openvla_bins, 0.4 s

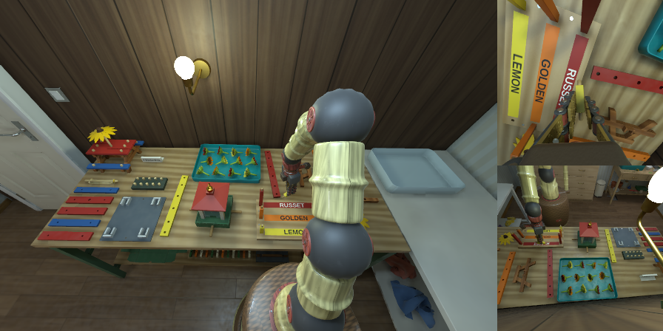R 214 128 974, 13 62 77, -34 -71 62, 17. Base. Camera 926, 0 -67 -74

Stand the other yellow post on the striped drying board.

175 157 94 143 182 109 14 128 128 128
